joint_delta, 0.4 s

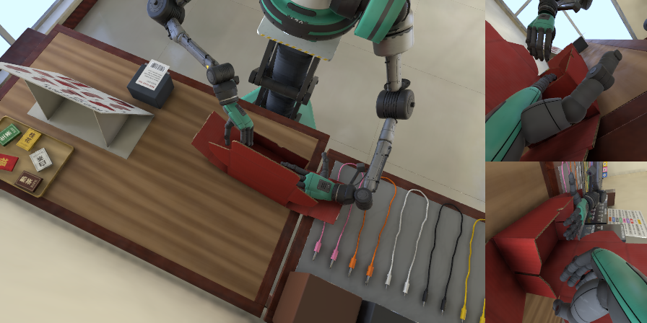R joints 48 47 -59 123 39 -47 -33, 491 -31 114, 69 0 -72, 2 100 2, 29, tips 15 25 124, 21 69 125, 4 69 125, -13 69 122, -27 71 109. L joints 30 35 -16 71 103 -86 -90, 484 209 6, 1 -46 -89, -3 89 -46, 91, tips 117 -42 41, 32 -144 95, 4 -153 102, -17 -144 98, -36 -124 84. Torso joints 244. Base. Camera 822 120 975, -32 -11 -94, -42 91 3

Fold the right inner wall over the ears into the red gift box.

R525565543507714447513501t499500500i500500500m500500500r500500500l500500500 L502498497493498498500498t500500499i489504505m500500500r500500500l492500499 B500500500
